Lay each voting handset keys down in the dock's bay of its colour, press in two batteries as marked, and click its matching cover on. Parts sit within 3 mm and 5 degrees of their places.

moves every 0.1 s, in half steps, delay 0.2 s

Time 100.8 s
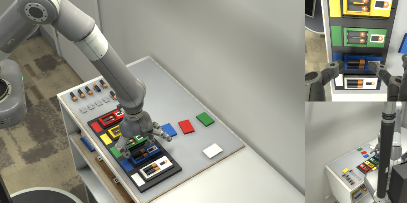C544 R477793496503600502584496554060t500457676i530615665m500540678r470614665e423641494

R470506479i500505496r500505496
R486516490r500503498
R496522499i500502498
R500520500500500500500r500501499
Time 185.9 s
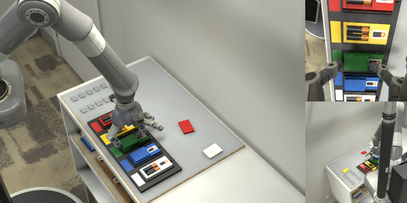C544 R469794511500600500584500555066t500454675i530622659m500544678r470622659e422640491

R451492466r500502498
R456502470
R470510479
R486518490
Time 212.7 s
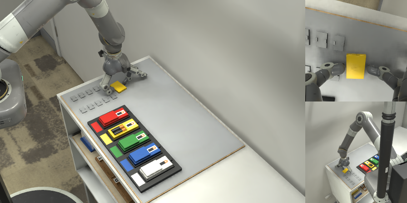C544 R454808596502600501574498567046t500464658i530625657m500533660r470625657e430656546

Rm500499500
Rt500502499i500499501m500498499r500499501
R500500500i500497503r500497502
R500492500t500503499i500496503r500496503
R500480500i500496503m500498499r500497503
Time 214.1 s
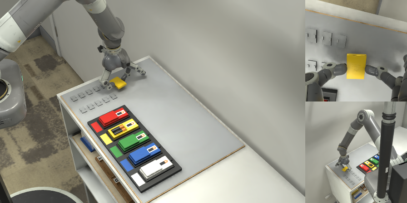C544 R454802596502600501574498567039t500468658i530616664m500530660r470616664e428652543

R504460442500468500500i500499501r500499501
R506464411500450502500
R509480393500440502500
R510494386500434502500e509486405
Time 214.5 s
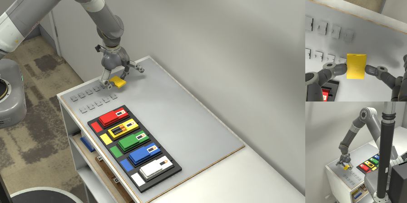C544 R454796590502600501565498576039t500468658i530616664m500530660r470616664e427647536

R508500389498434500500e507494405
R508502387498436500500e501496406
R508502387498434500500
R510500386500434500500
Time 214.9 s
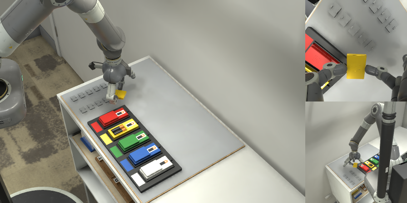C544 R456793565501600502520498598039t500468658i530615665m500530660r470615665e427643515

R508502389500436500500
R507506393498438500500
R506514420498452500500
R503518453498472500500
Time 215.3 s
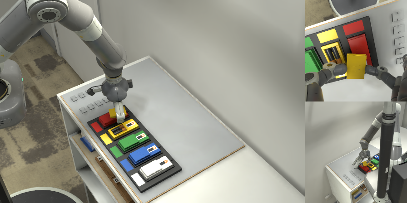C544 R458793540500600503470497595039t500468658i530615665m500530660r470615665e424642494

R502514477498486500500
R502506491
hold
R500500500
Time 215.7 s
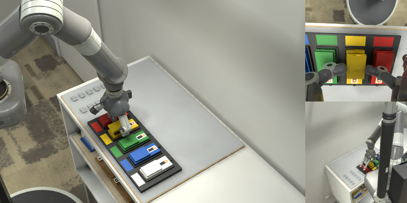C544 R458797527499600502446498584039t500468658i530615665m500530660r470615665e424644486

hold
hold
R500510500
R500518502500498500500
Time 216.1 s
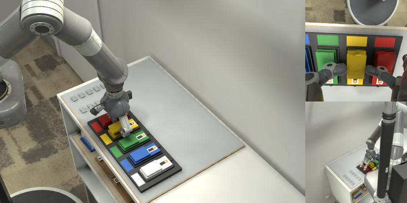C544 R458797527499600502446498584039t500468658i530615665m500530660r470615665e424644486

R501516504
R500510500t500501500
Rm500499500
Rt500499500m500501500
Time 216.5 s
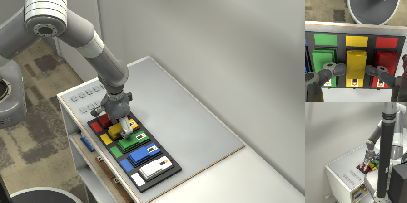C544 R459800527499600502445498584039t500468658i530615665m500530660r470615665e426646487

Rt500497500m500502500
Rt500496500m500503499
Rt500496501m500503500
Rt500496501
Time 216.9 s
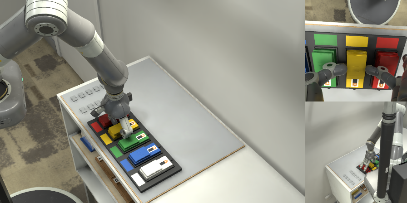C544 R459800527500600501445499584041t500467658i530615665m500531661r470615665e426646487

R500502500
Rt500496500m500501500
hold
R500496498t500494504i500502498m500505507r500502498
R500466498t500488515i500506496m500509516r500506496
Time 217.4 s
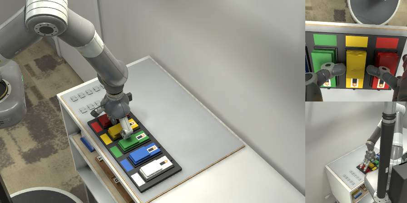C544 R458800527499600501445499584047t500464657i530615665m500534660r470615665e426646487

R501440496t500485519i500507494m500509515r500507494
R516452475493500495500t500491513i500507495m500508510r500507495
R530480454486500492500t500497506i500504496r500505496e485484507
R532500453486500492500t500500502i500503498m500503502e498496509
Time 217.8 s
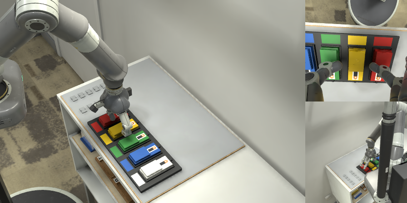C544 R459791526500600501445500584070t500451673i530621660m500545675r470621660e421642485

R526506463489500494500t500502499
R511514482493500495500t500502499
R503522495
R500522500
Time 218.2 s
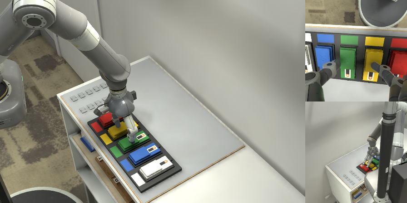C544 R465792517505599491445510583075t500450676i530625657m500548678r470625657e421640488

R502526498
hold
R503518495m500503504
R503502495m500504505
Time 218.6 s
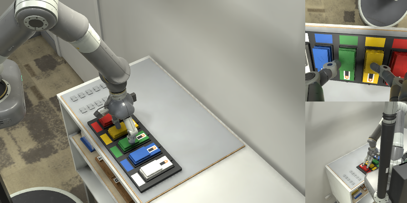C544 R465793517505600493445508583072t500450676i530624657m500545675r470625657e422641487

R503484495m500505505
R502480500
R498482502m500501500
R498490500m500498499
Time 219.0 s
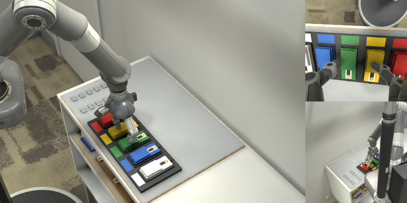C544 R465791516505600492445509583077t500450676i530624657m500550680r470625657e420640487

Rm500498498
hold
hold
R491482496502500502500t500496500m500504500
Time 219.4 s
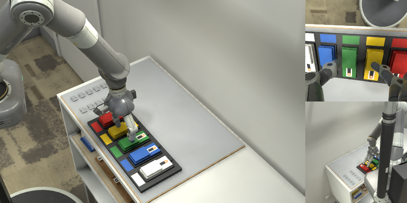C544 R465790516506599491445511583075t500450676i530624657m500548678r470625657e419638488

R483462487t500487500m500512500
R472442479505500503500t500483500m500517500
R463428474507500505500
R462422470507502505500
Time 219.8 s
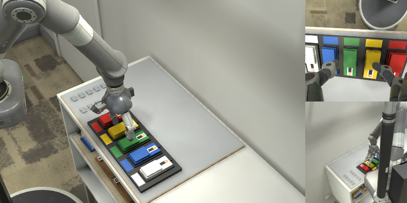C544 R462784515505600492445509583088t500444676i530624657m500555678r470625657e414635487

R462424472507502505500e412460477
R467436478507500505500e426470483
R474450482505500505500e442476496
R484466489505500505500e462486501
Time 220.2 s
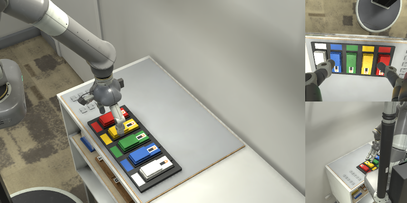C544 R454767509503600497446504584109t500433676i530624657m500565678r470625657e395625482

R491482494
R497492496
hold
hold
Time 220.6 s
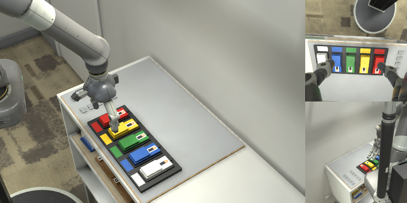C544 R450760507501600500445500584109t500433676i530624657m500565678r470625657e385621482

hold
hold
hold
hold
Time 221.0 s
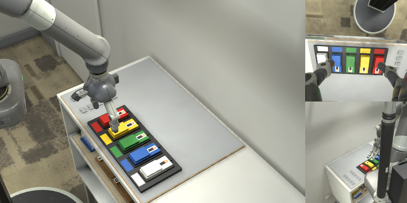C544 R451760507500600500445500584109t500433676i530624657m500565678r470625657e385621482

hold
hold
hold
hold
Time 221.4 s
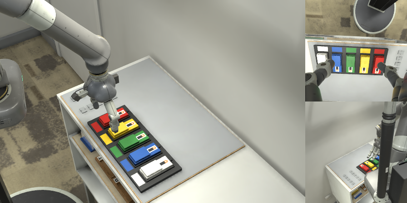C544 R451760507500600500445500584109t500433676i530624657m500565678r470625657e385621482

hold
hold
hold
hold
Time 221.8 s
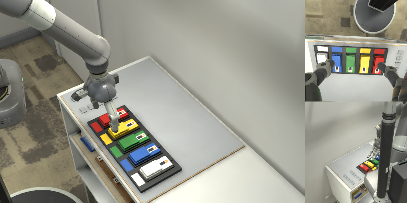C544 R451760507500600500445500584109t500433676i530624657m500565678r470625657e385621482

done
